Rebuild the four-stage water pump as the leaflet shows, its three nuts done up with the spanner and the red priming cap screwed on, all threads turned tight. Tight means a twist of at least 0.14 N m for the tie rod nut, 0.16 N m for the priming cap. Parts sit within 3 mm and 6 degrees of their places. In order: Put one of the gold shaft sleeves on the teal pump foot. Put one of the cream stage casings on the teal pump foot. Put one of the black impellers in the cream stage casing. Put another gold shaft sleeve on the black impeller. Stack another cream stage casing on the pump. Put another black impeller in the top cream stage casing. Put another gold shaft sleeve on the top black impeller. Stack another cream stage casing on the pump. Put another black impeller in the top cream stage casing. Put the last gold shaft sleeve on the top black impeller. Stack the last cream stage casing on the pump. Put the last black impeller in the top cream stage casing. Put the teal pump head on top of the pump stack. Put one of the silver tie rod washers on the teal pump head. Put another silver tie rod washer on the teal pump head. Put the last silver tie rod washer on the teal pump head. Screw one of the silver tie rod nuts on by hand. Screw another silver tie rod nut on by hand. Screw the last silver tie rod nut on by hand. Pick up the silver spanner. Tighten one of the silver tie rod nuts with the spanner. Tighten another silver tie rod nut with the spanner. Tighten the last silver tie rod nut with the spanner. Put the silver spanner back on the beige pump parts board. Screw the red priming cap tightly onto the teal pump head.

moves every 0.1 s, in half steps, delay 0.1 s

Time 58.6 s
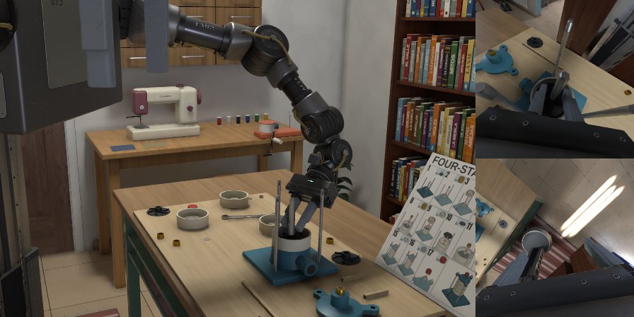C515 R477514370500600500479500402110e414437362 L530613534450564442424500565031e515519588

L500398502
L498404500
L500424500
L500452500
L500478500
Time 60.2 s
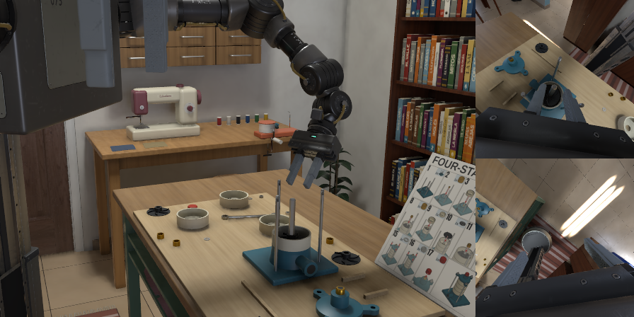C515 R477514369500600500479500402110e414437362 L534594539461574445418500558034e512500599

L539554547528476484500e494516516
L539554547530476484500
L537554545530476486500
L539554545530476486500e502516496
L539554545530476488500e502524492
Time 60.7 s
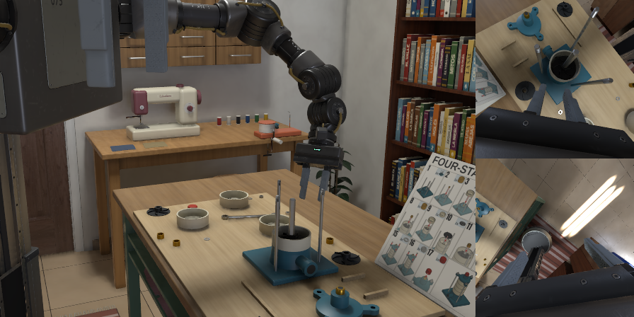C515 R477514370500600500479500402110e414437362 L544607551482589459408500539034e511505602

L539554547532476490500
L539554547532474490500
L539554547532476492500e512528466
L537554545532476492500e515534460
L533556536530478494500e513538452
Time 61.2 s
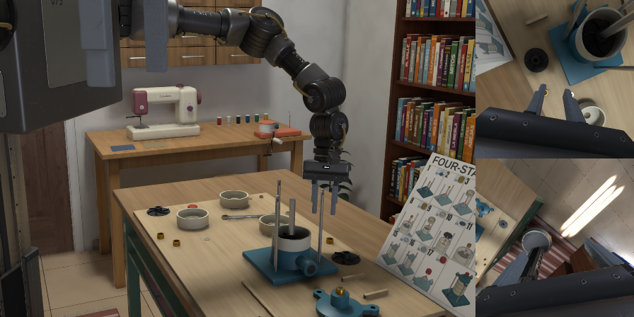C515 R477514370500600500479500402110e414437362 L554620563496598482402500519034e513513596

L528554528524482496500
L516548518516488498500
L506536508
L502520502
L500508500
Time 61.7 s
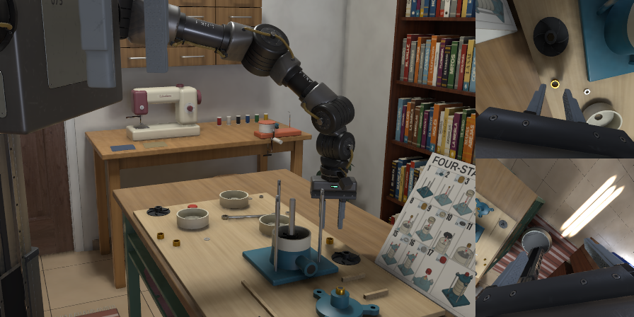C515 R477514369500600500479500402110e414437362 L559633569500600499400500505034e515523585

L500502500502500500500
hold
hold
hold
L500524500
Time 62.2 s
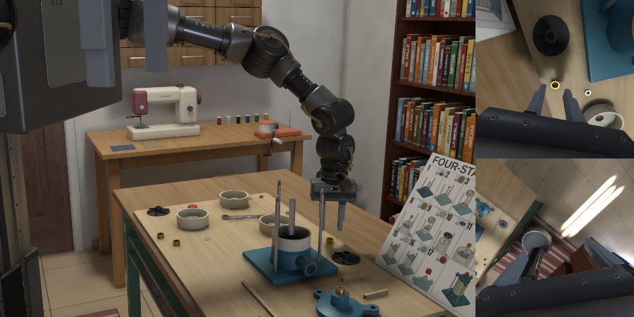C515 R477514370500600500479500402110e414437362 L559633569500600500400500505034e515523584

L498542500
L498546500
L500534500
L500520500
hold
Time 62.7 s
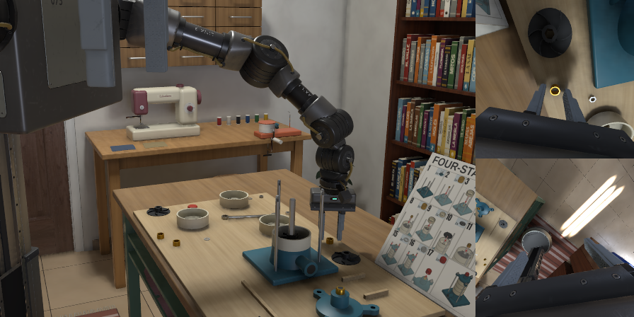C515 R477514370500600500479500402110e414437362 L559640569500600500400500505034e514529581

hold
hold
L502502500500500500482
hold
hold
hold
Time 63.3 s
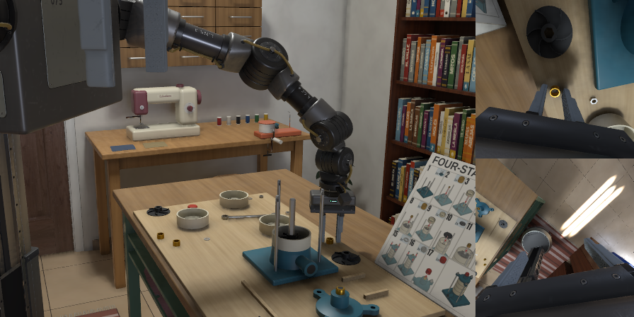C515 R477514370500600500479500402110e414437362 L559641569500600500400500506022e514530580

hold
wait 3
L500492500
L498474498500498500500
L492456490500494498500
L480446476498490500500
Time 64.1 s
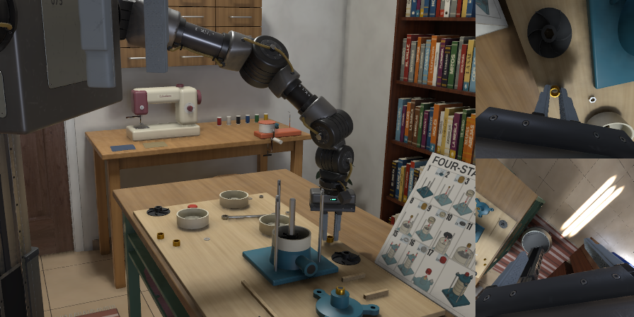C515 R477514369500600500479500402110e414437362 L559639569500600500400500505018e515528582

L469438462498486500500
L459432453500482500500
L455428447500478500500
L453424441500476502500
L451424441500476502500
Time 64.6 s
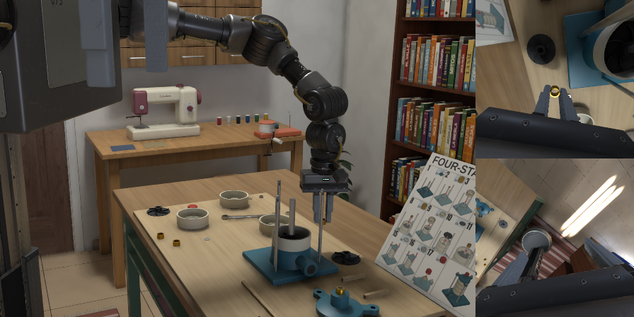C515 R477514370500600500479500402110e414437362 L551622559501600500400501492018e515515591

L451424443500478502500
L451424443500476502500
L453424443500476502500
L455430445500478502500e508452486
Re496496504 L459438451500482502500e508452482
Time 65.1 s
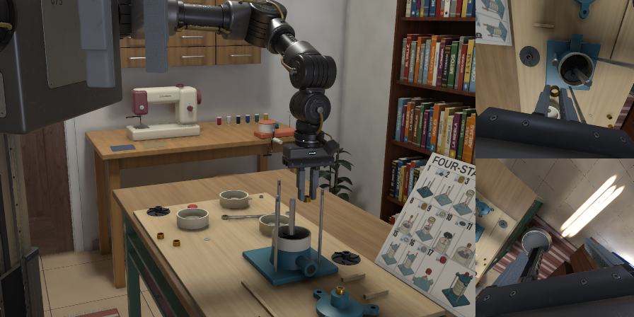C515 R477514370500600500479500402110e414437362 L538601544501600500405501470018e516503592

L465458459500484502500
L472488468500486502500
L482512478500490502500
L492524490
L498520498
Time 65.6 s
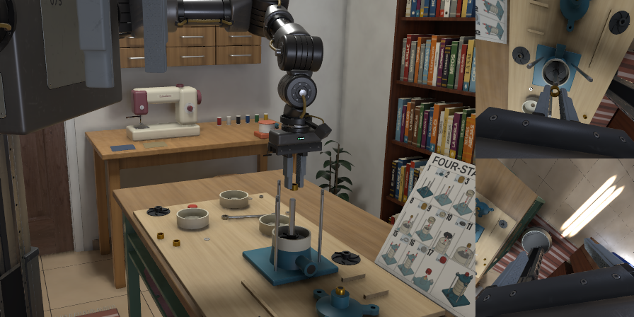C515 R477514369500600500479500402110e414437362 L531594536500600500409500459018e517500588

L500512500
hold
hold
hold
L498510498
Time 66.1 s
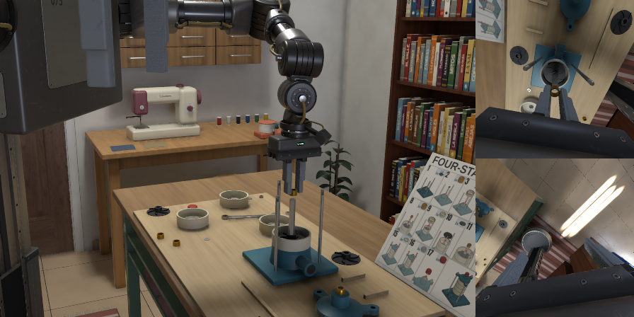C515 R477514370500600500479500402110e414437362 L531596535500600500409500459018e517502588

L498520498
L500526500
L500526500
L500536500
L500550500
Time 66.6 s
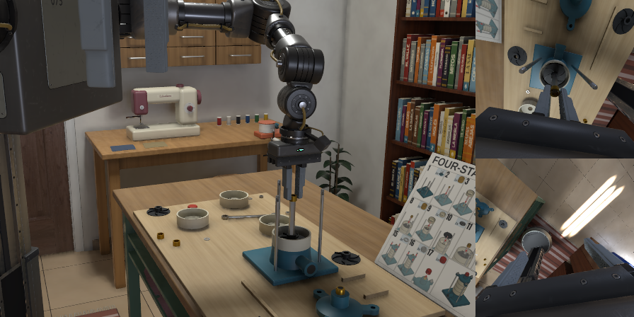C515 R477514370500600500479500402110e414437362 L531600535500600500409500459018e517504587

L500564500
L500570500500500498500
L500566500
L500556500
L500538500
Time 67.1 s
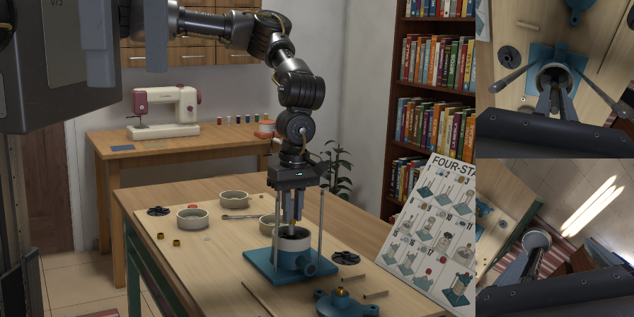C515 R477514370500600500479500402110e414437362 L531616535500600500409500459018e517516584

L500524500
L500512500
L500506500
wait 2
L500504500500500500540
L500504500500500500540
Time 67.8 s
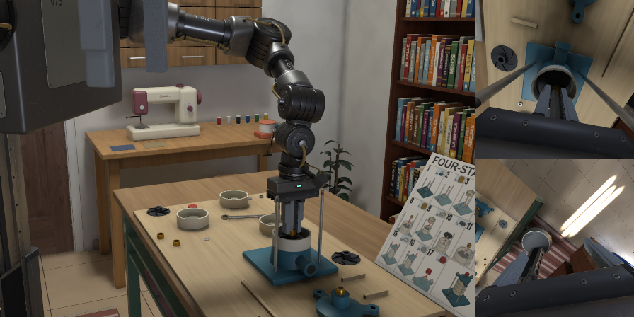C515 R477514370500600500479500402110e414437362 L531620535500600500409500459018e517518583

L500504500500500500540
L500502502500500500540
L500502502500500500540
L500502500500500500540
L500502500500500500537
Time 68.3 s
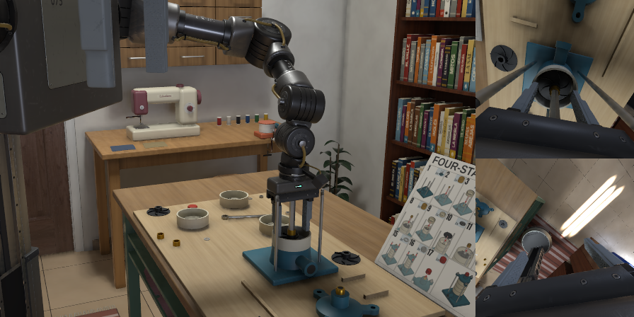C515 R477514369500600500479500402110e414437362 L531621535500600500409500459072e517518584

hold
hold
hold
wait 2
L500490500
L500470500
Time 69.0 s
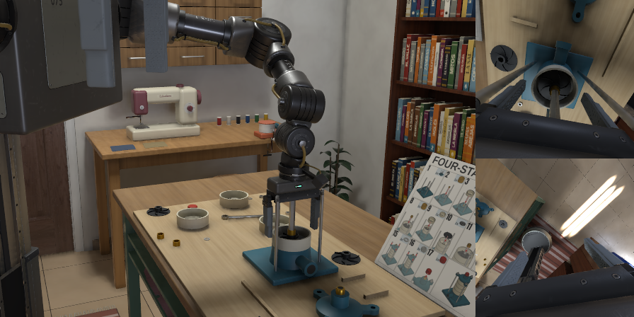C515 R477514370500600500479500402110e414437362 L531620535500600500409500459109e517518584

L500444500
L500426500
L498414504e502430518
L498412514
L495432536
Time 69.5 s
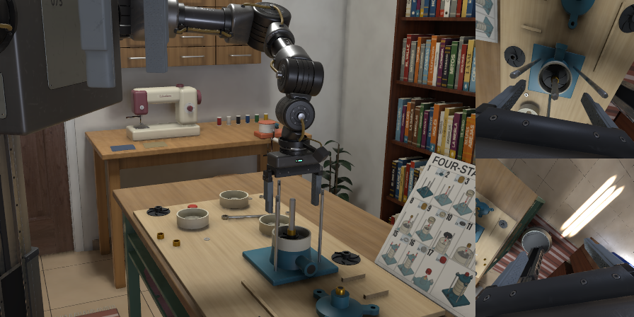C515 R477514369500600500479500402110e414438362 L530602536501600500409501459109e517505588

L493468564500498502500
L491512586
L491540594500498500500
L491556596500498500500
L491560596500498500500
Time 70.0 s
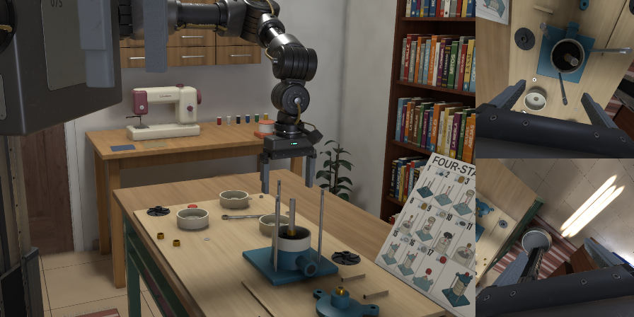C515 R477514370500600500479500402110e414438362 L529601553500600500409500458109e511504601

L491562598500498500500e457520563
L491562598500496500500e455516561
L491560596
L489558592
L491556582500498500500
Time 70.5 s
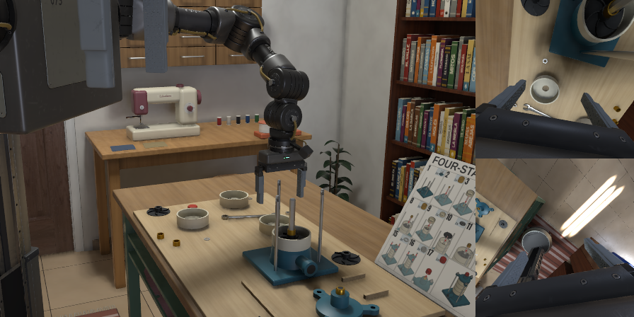C515 R477514369500600500479500402110e414437362 L527616577500600500410500456109e501510617

L493552562
L497546536
L500538516
L500524504
L500512500
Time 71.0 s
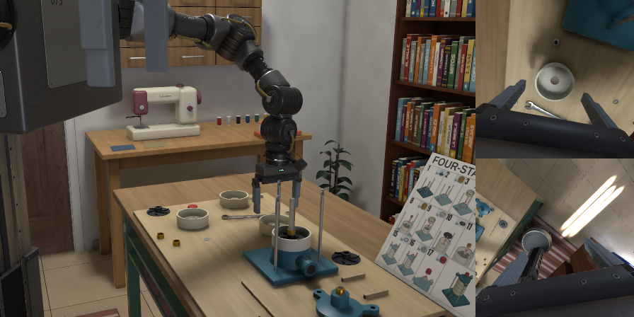C515 R477514370500600500479500402110e414437362 L525628589500600500411499455109e496516621

hold
hold
hold
L500518500
L500536500
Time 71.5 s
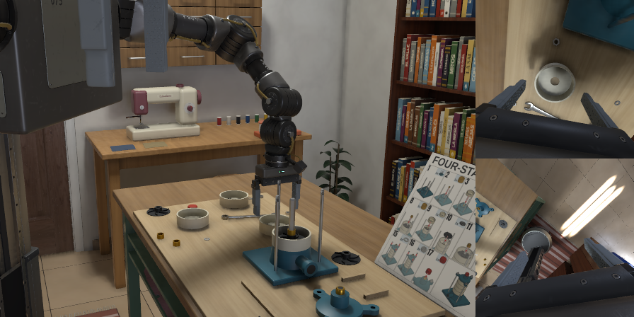C515 R477514370500600500479500402110e414437362 L525629589500600500411500455109e496517621

L498550498
L498554500
L500544500
L500528500
L500514500
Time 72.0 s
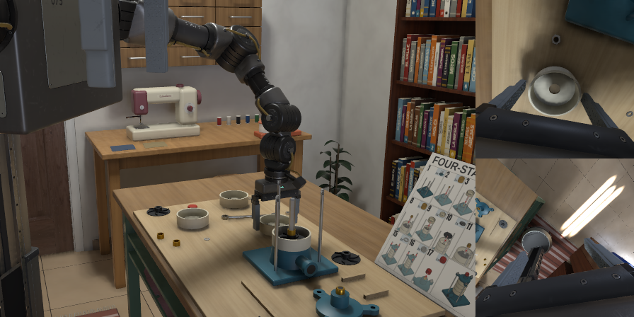C515 R477514370500600500479500402110e414437362 L525639589500600500411499455109e497523618

hold
hold
hold
L500502500500500498477
hold
hold
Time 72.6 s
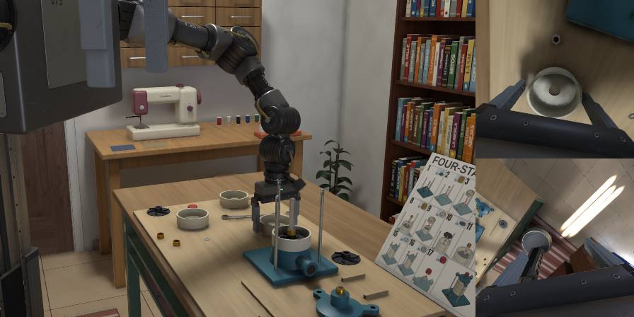C515 R477514370500600500479500402110e414437362 L525640589500600500411500455109e497524617

L500502500
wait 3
L500502500500500500495
L500498500
L500480498
L500458494
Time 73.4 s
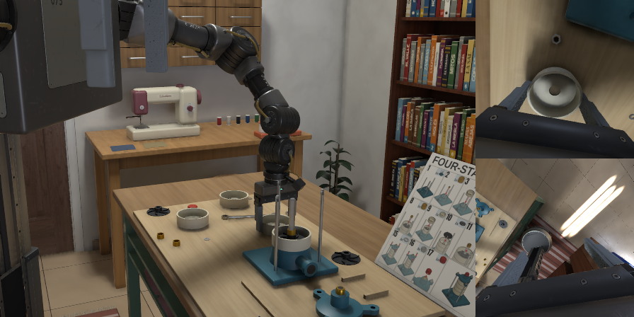C515 R477514370500600500479500402110e414437362 L525640589501600500411500455089e497524618

L502432484e502450514
L502412472
L505400462500502502500
L505396458
L505394456
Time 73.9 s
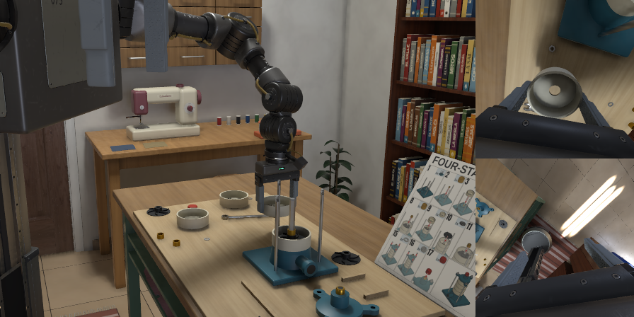C515 R477514370500600500479500402110e414437362 L526622584501600500410501455089e497514621

L505396454502502500500
L505398448e518438484
L507406440500502502500e524440472
L509422422500502502500e537448453
L509446404
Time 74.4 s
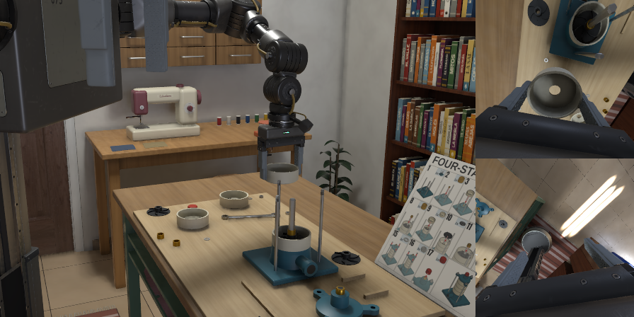C515 R477514370500600500479500402110e414437362 L527596572501600500410501457089e500500618

L512470392500502500500
L514488388500502500500
L511500396500502500500
L509506408500502500500
L505520430
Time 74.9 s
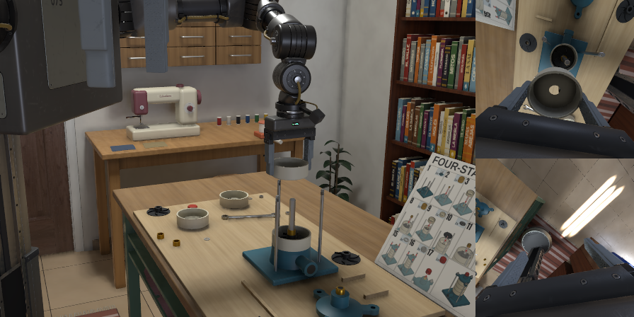C515 R477514369500600500479500402110e414437362 L530588544500600500409500458089e514497595

L505534452
L502538476
L502532492
L500518500
hold
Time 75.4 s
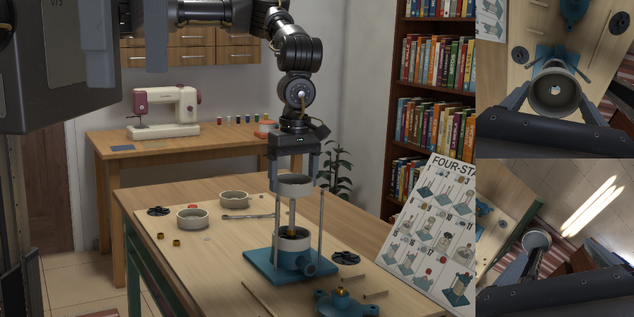C515 R477514369500600500479500402110e414437362 L531595535500600500409500459089e517501588

hold
L500502500
hold
L500506502
L500514502
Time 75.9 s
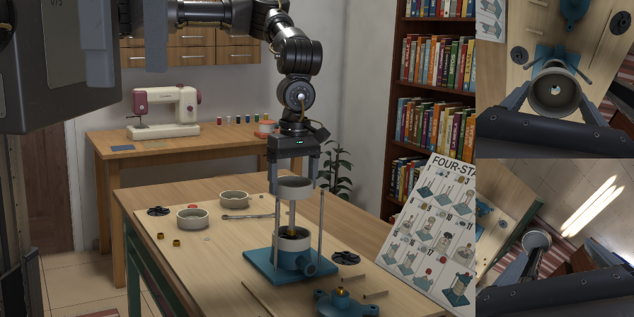C515 R477514369500600500479500402110e414437362 L531596535500600500409500459089e517502588

L502522502
L502524500500502500500
L500530500e502506494
L498542498e502514492
L500556498e500526494
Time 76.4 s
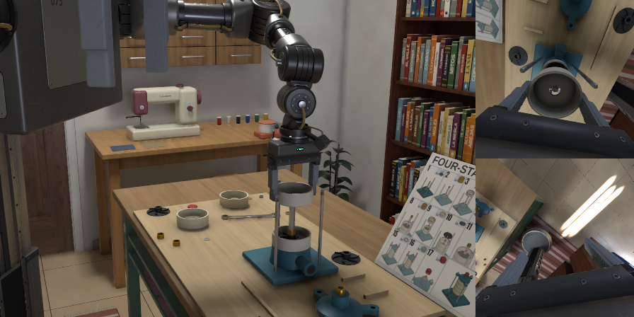C515 R477514370500600500479500402110e414437362 L531600535500600500409500459089e517504587

L500566500e500538490
L500568502e498536494
L500564500e498534492
L500548500e498522496
L500532500
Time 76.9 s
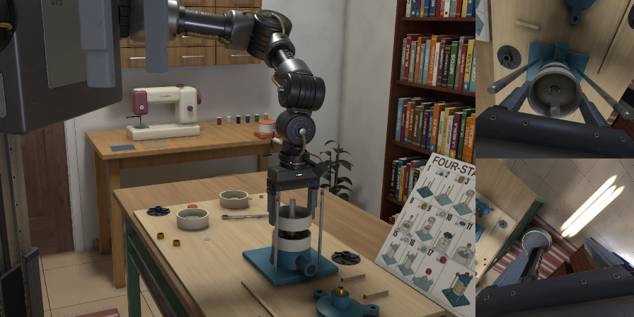C515 R477514370500600500479500402110e414437362 L531615535500600500409500459089e517514584

L500518500
L500508500
hold
hold
hold
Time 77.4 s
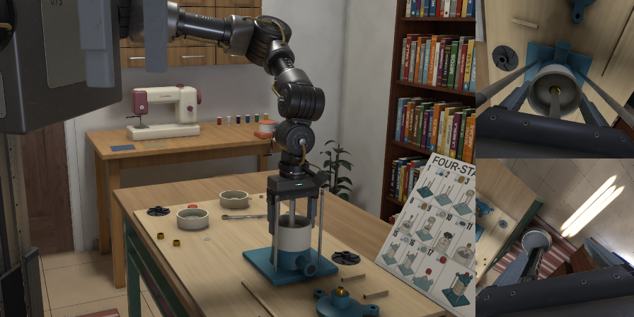C515 R477514369500600500479500402110e414437362 L531619535501600500409500459089e517517584

L500504500500500500510
hold
hold
hold
hold
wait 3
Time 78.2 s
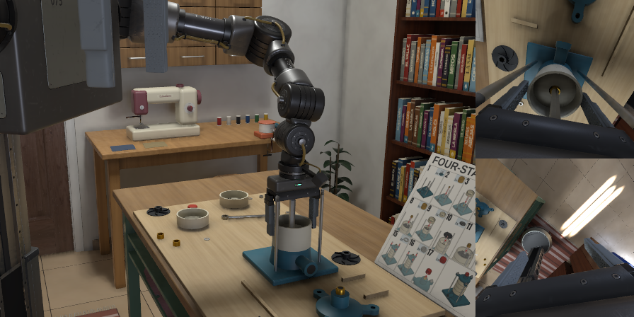C515 R477514370500600500479500402110e414437362 L531620535501600500409500459099e517517584

hold
hold
L500488500
L500462500
L500448500
L500448500
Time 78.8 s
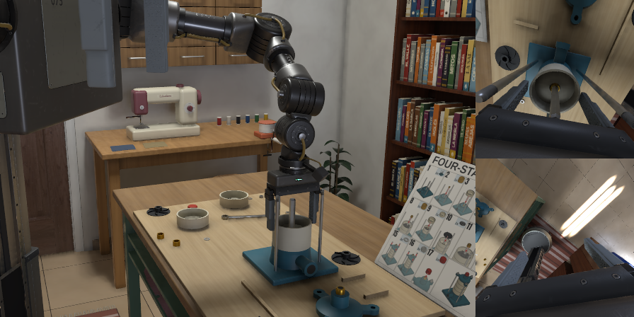C515 R477514370500600500479500402110e414437362 L531615535501600500409501459099e517515584

L498466502
L500484500
hold
hold
hold
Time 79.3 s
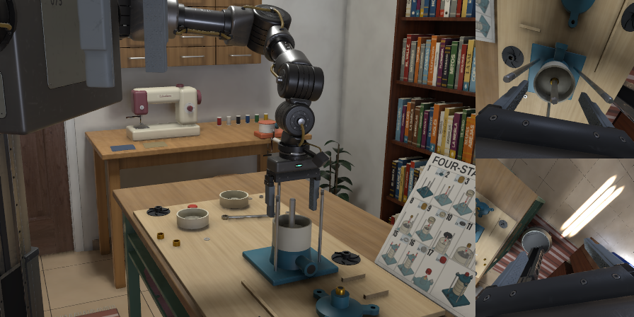C515 R477514370500600500479500402110e414437362 L531609535501600500409500459099e517510586

L500480500500500500460
L500458502500500500460
L510434502500498500460
L520426508500498502460
L546434513500496500460
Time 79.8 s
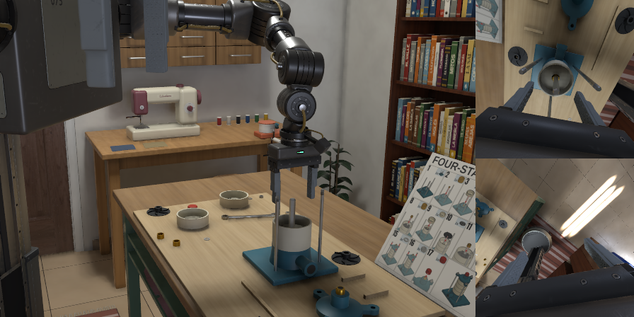C515 R477514370500600500479500402110e414437362 L533597536500600500409500459065e517502588

L568454521500492500471
L588484527500490500500
L596510529500490502500e508490478
L588542527502488500500e512514466
L580566523502488500500e513536456
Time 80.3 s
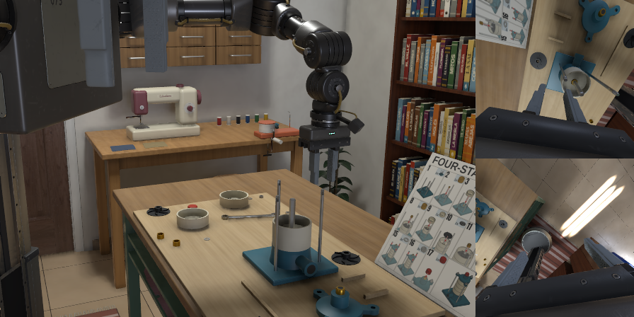C515 R477514370501600500479500402110e414437362 L553594542500600500413500451036e518500584

Re500496504 L562590519500488498500e511556458
L550600515500488498500
L536610513500488498500
L526614508500490498500
L518604504500492498500
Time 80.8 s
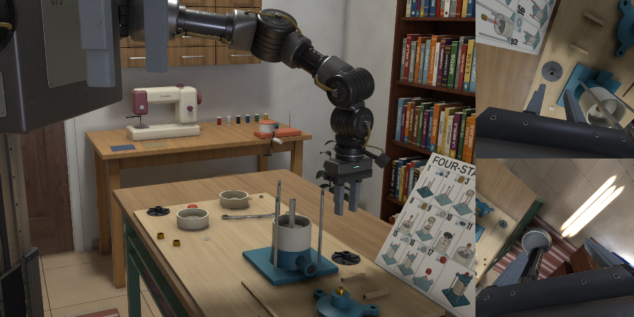C515 R477514370501600500479500402110e414437362 L564615545499600500417499444036e520513575

L510588500500494498500
L502566500
L500542500500498498500
L500522500
L500510500
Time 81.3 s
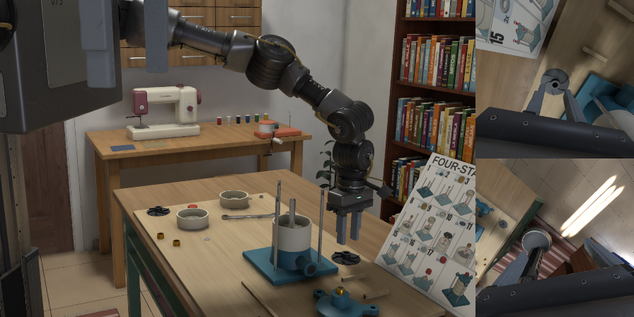C515 R477514369500600500479500402110e414437362 L566631546500600500420500440036e518528565

hold
hold
L500524500500504500500
L498544500500506500500
L498550500500506500500
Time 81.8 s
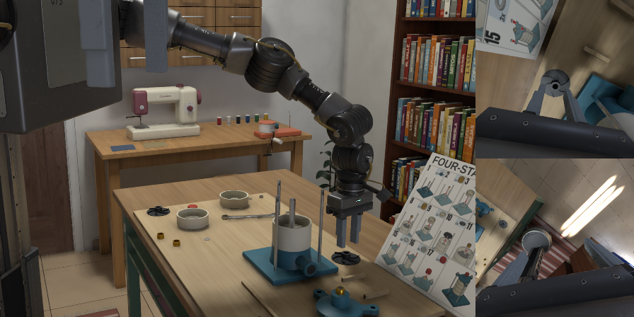C515 R477514370500600500479500402110e414437362 L565634546500600500419500441036e517529564

L502536500
L502522500
hold
hold
hold
L502502502500500500482
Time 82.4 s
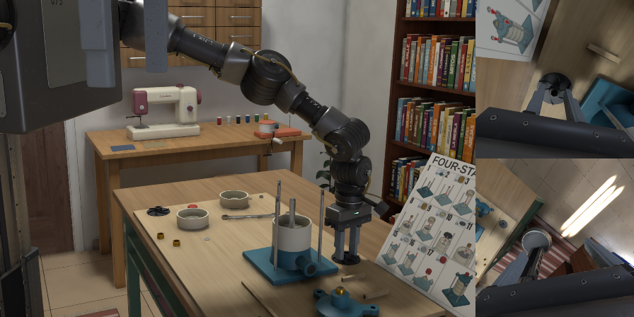C515 R477514370500600500479500402110e414437362 L565640546500600500418500443036e515536558

hold
hold
hold
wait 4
L500492500
L500472500
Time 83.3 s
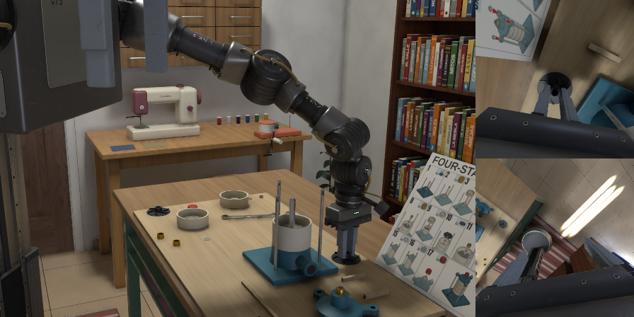C515 R477514370500600500479500402110e414437362 L565640546500600500418500443019e515536559

L500446500500502500500
L500422500500504500500
L494406496500506500500
L484396494500506502500
L474394492500508502500
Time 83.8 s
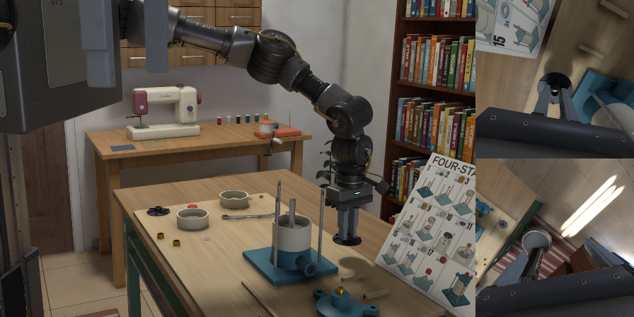C515 R477514370500600500479500402110e414437362 L565625546501600500416501445019e519523569

L470392492500508502500
L470394492500508500500
L468396492500508502500
L460408489500508502500
L446420483500508502500
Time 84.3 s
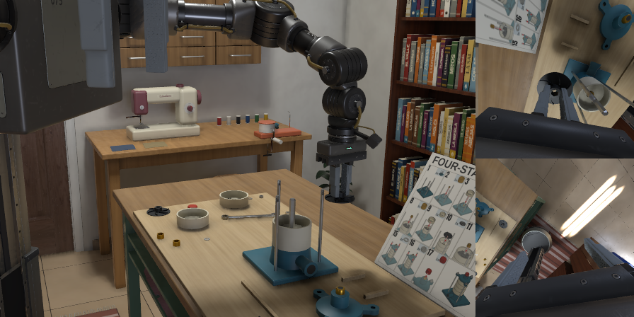C515 R477514370500600500479500402110e414437362 L558598544501600500413501451019e519503582

L428442477500508502500
L414466473502508502500e492456518
L410492473502506502500e496464504
L416512475500506502500e498480500
L434532479
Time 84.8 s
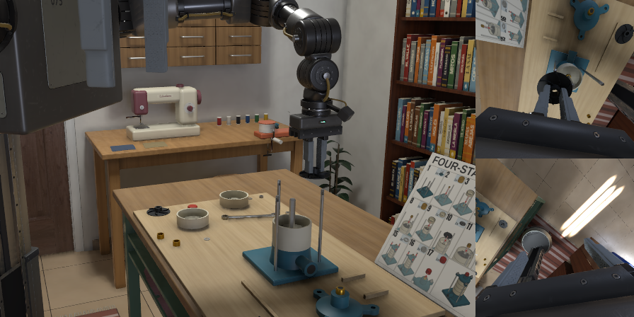C515 R477514370500600500479500402110e414437362 L541585538501600500410501457019e517493588

L458550487500504502500
L478554494
L492544500
L498528500
hold
